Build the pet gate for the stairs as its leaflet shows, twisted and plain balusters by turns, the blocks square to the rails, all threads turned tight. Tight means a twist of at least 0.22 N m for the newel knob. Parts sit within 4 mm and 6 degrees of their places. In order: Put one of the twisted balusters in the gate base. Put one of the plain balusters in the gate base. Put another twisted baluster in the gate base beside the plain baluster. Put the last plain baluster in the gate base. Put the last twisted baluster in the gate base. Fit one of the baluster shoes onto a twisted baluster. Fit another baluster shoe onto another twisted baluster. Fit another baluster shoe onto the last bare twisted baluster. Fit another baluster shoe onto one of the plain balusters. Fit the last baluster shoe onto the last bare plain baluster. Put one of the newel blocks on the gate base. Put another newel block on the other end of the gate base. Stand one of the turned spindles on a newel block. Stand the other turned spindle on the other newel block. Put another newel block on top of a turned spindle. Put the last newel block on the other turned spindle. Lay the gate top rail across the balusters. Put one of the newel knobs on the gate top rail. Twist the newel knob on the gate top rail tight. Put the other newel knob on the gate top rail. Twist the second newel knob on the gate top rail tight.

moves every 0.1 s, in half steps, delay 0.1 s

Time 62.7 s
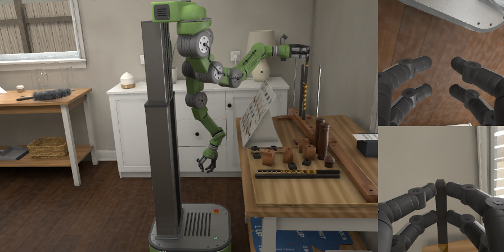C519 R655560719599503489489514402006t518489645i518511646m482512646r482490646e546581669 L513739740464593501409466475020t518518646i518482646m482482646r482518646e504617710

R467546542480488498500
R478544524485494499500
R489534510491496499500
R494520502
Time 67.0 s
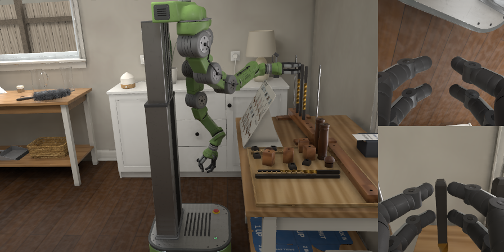C519 R649583728600501496496501400018t518483646i518517647m482516646r482484647e540589669 L513739740464593501409466475020t518518646i518482646m482482646r482518646e504617710

hold
R495498497
R491494499
R485490499t500500501
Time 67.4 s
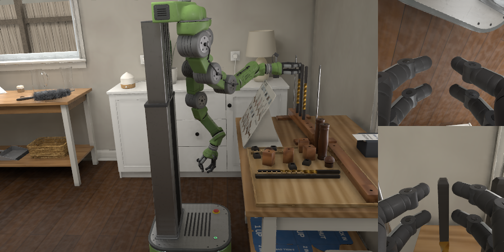C519 R649583728600501496496501400024t518480646i518521647m482520646r482479647e540589669 L513739740464593501409466475020t518518646i518482646m482482646r482518646e504617710

R472486498
R464480499
R460478500
R464478499
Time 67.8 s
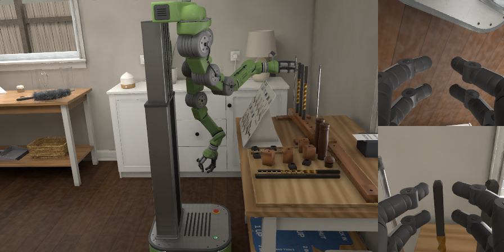C519 R643580728600501496496501400025t518480647i518521647m482520646r482479647e537591668 L513739740464593501409466475020t518518646i518482646m482482646r482518646e504617710

R475486500
R485492499
R493496498
hold
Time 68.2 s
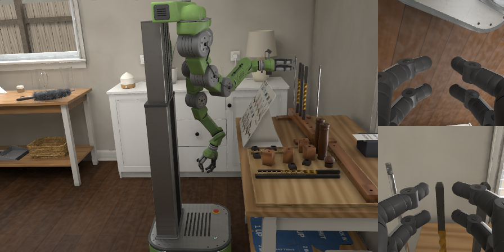C519 R639578728600501496496501400024t518480647i518521647m482520646r482479647e535592667 L513739740464593501409466475020t518518646i518482646m482482646r482518646e504617710

hold
B500499500
B500490500
B499476500
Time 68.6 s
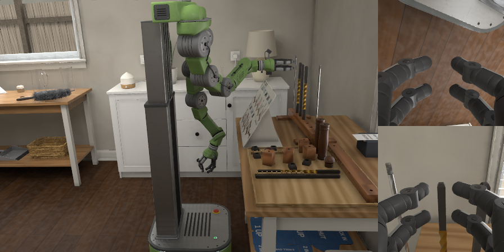C519 R639578728600501496496501400024t518480647i518521647m482520646r482479647e535592667 L513739740464593501409466475020t518518646i518482646m482482646r482518646e504617710

R497496490 B499462500
B498450499
B498442499
B498439499
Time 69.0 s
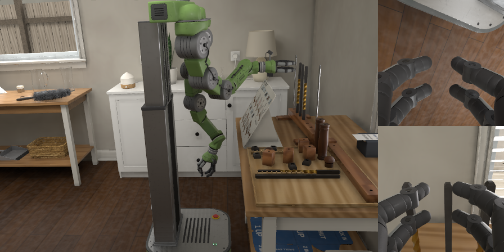C519 R637578711600501496496501400024t518480647i518521647m482520646r482479647e533592652 L511739723464593501409466475020t518518646i518482646m482482646r482518646e502617695

B498440499
B498445499
R498500507 B498455499
B499467500
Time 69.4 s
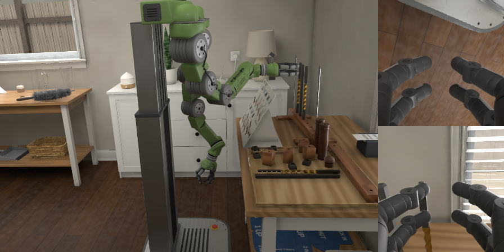C519 R634577685600501496496501400024t518480647i518521647m482520646r482479647e530592628 L508739698464593502409466476020t518518646i518482646m482482646r482518646e499617670

B500481500
hold
hold
hold
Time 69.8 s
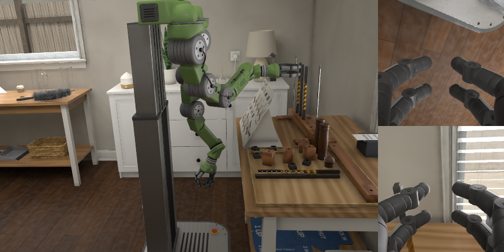C519 R633577678600501496496501400024t518480647i518521647m482520646r482479647e528592618 L507739691464593502409466476020t518518646i518482646m482482646r482518646e498617661

hold
hold
hold
R497498484501502502500t500501500i500499500m500499500r500501500 L499498498 B500500500
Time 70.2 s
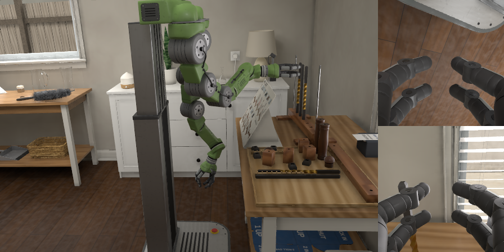C519 R633578679600501496496501400024t518480647i518521647m482520646r482479647e528592618 L507739692464593501409466476020t518518646i518482646m482482646r482518646e498617661

R499500477500506506500
R498502456501510515500
R497502434502512520500i500499500r500501500
R492506412500514527500
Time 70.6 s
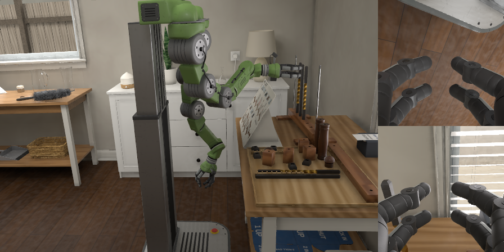C519 R633578672599508491491501400023t518481647i518520647m482519646r482480647e528592617 L507739692464593501409466476020t518518646i518482646m482482646r482518646e498617661

R489508401500514532500
R487512397498512534500
R488516399499510536500
R492520399501508535500
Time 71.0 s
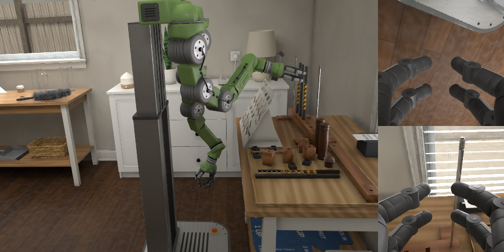C519 R631581651594530483483497402022t518481647i518519647m482519646r482481647e528595609 L507739692464593502409466476020t518518646i518482646m482482646r482518646e498617661

R496520398503506535500
R499522395505504534500
R506522395507504534500
R512524395506506532500
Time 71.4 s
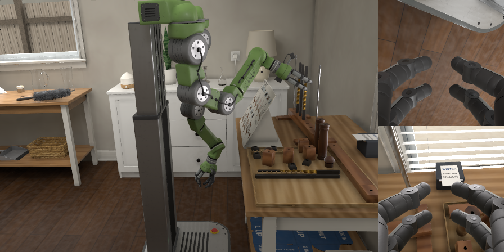C519 R630587630583553481481495402022t518481647i518519647m482519646r482481647e529595600 L507739692464593501409466476020t518518646i518482646m482482646r482518646e498617661

R519528397508506531500
R522532400507506529500
R525534403507504529500
R526538405507504527500
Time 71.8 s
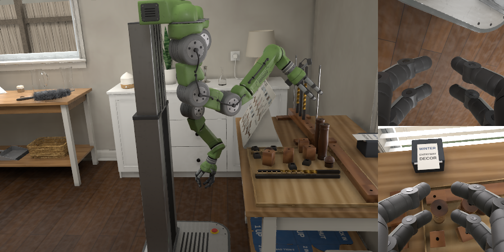C519 R634594609568571482478496402022t518481647i518519647m482519646r482481647e534593592 L507739692464593502409466476020t518518646i518482646m482482646r482518646e498617661

R526540405507504527500
R525544408507504527500
R521548409507502527500
R517554410507500527500
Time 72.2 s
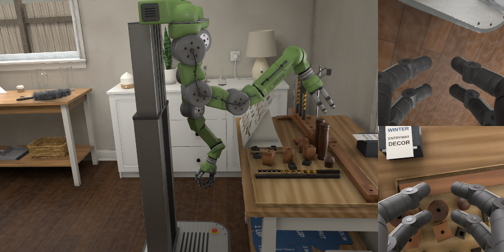C519 R640604589551584485477497403022t518481647i518519647m482519646r482481647e542590583 L507739692464593502409466476020t518518646i518482646m482482646r482518646e498617661

R511556412506500525500
R506560414504498526500
R500564416505496528500
R491566421507496527500
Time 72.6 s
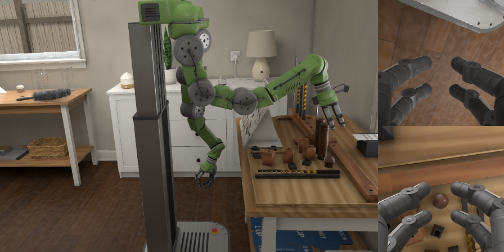C519 R642617570533594489479496402022t518481647i518519647m482519646r482481647e549587575 L507739692464593502409466476020t518518646i518482646m482482646r482518646e498617661

R484570425507494527500
R477574430507492527500
R471572436508492525500
R467566445507492523500
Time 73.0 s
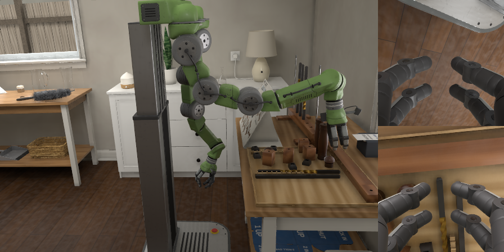C519 R638633555514599496484498401022t518481647i518519647m482519646r482481647e554585566 L507739692464593502409466476020t518518646i518482646m482482646r482518646e498617661

R468556454506492519500
R475540468504494513500
R483524480502496508500
R491508492501498504500
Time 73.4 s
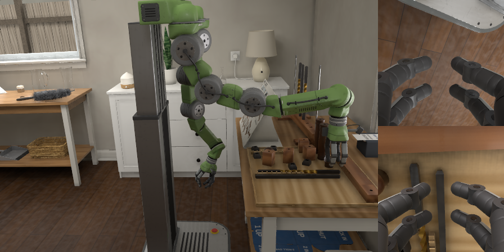C519 R632644546501600501489501401022t518481647i518519647m482519646r482481647e555585560 L507739692464593502409466476020t518518646i518482646m482482646r482518646e498617661

hold
R498498501
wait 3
R499500503
hold
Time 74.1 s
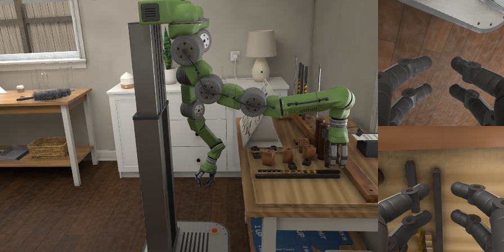C519 R632645546500600501490501401022t518481647i518519647m482519646r482481647e556585559 L507739692464593502409466476020t518518646i518482646m482482646r482518646e498617661

R501498502
hold
R498498501
hold
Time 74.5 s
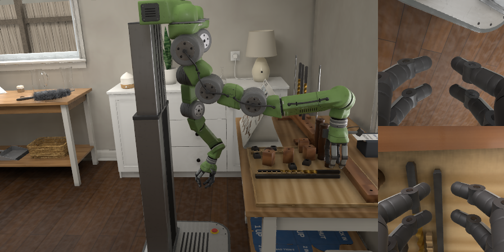C519 R632645546500600501490501401022t518481647i518519647m482519646r482481647e556584560 L507739692464593502409466476020t518518646i518482646m482482646r482518646e498617661

R498502501
R498508501
R497518503
R497530505499498498500
R497536505
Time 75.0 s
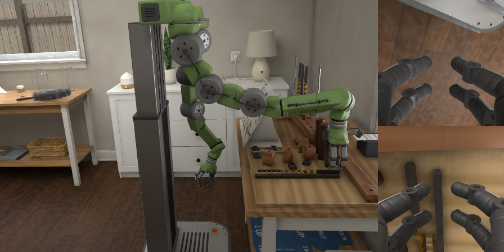C519 R632647546500600501490501401022t518481647i518519647m482519646r482481647e556585560 L507739692464593502409466476020t518518646i518482646m482482646r482518646e498617661

R499536503
R498530501
R497518499
R497510499
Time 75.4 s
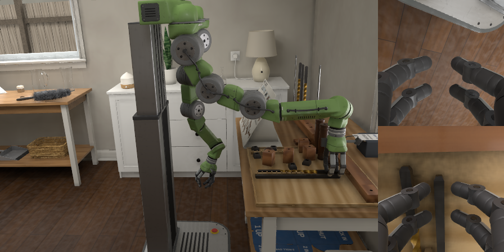C519 R632655547500600501490501400022t518481647i518519647m482519646r482481647e556588560 L507739692464593502409466476020t518518646i518482646m482482646r482518646e498617661

R499508496
R498508494
R498506494
R497504497
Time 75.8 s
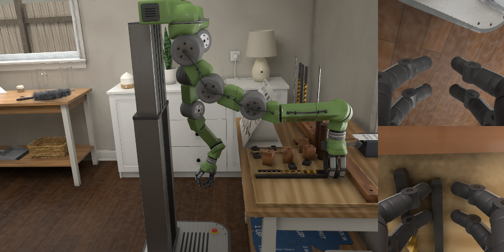C519 R632657546500600501490501400022t518481647i518519647m482519646r482481647e556588560 L507739692464593502409466476020t518518646i518482646m482482646r482518646e498617661

R497502499
hold
R498500501
hold
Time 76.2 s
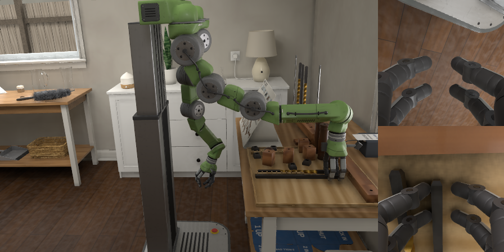C519 R632658545501600501490501400022t518481647i518519647m482519646r482481647e556588559 L507739692464593502409466476020t518518646i518482646m482482646r482518646e498617661

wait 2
Rt500506500i500494500m500496500r500505500
hold
Rt500506500i500494500m500495500r500505500
Rt500506500i500494500m500495500r500505500
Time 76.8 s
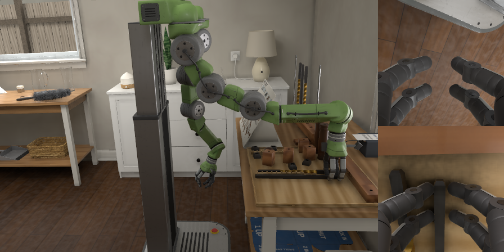C519 R632658546500600501490501400013t518486647i518515647m482516646r482484647e556588559 L507739692464593502409466476020t518518646i518482646m482482646r482518646e498617661

Rt500506500i500494500m500495500r500505500
Rt500501499i500499499m500495500r500501499
Rt500504499i500496499m500499500r500503499
Rt500515493i500480490m500484492r500519491
Rt500526486i500465480m500469482r500534481
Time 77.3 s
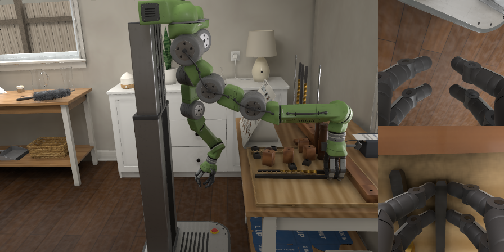C519 R632658546501600501490501400010t518488648i518514647m482512647r482486647e556588559 L507739692464593502409466476020t518518646i518482646m482482646r482518646e498617661

Rt500532479i500456468m500460471r500542471
R498494501t500531480i500456469m500460472r500540472
R498488501t500530481
R498476501r500539473
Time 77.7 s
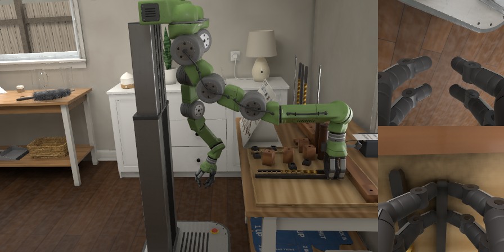C519 R632658546500600501490501400006t518491646i518513647m482511646r482489646e556588559 L507739692464593502409466476020t518518646i518482646m482482646r482518646e498617661

R498464501498500501500
R505450503497500499500
R515436506496500495500i500457471
R528428514491500492500
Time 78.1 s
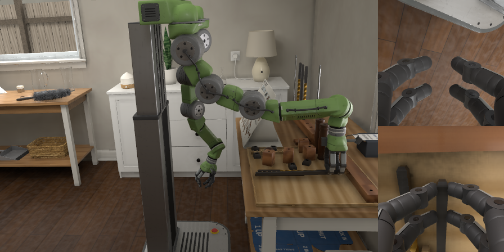C519 R632651546502600500490500400006t518491646i518513647m482511646r482489646e555587560 L507739692464593502409466476020t518518646i518482646m482482646r482518646e498617661

R543422524487498487500
R554420535482496483500
R557424547477496480500
R560426554475496476500
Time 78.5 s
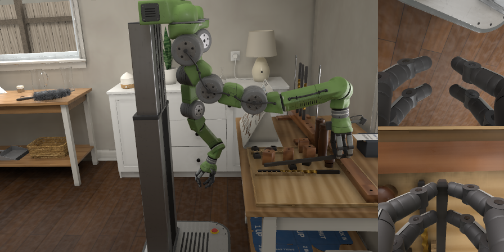C519 R641636550512599491491492401006t518491646i518513647m482511646r482489646e557583564 L507739692464593502409466476020t518518646i518482646m482482646r482518646e498617661

R557426559475494475500
R552428563475494475500
R550426564474496473500
R547426560476496472500
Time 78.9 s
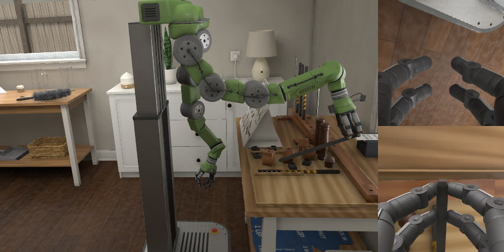C519 R654621562530592474492475403006t518491646i518513647m482511646r482489646e560580574 L507739692464593502409466476020t518518646i518482646m482482646r482518646e498617661

R544424557476496472500
R541420554477496469500
R536418553479496467500
R534418552481496466500
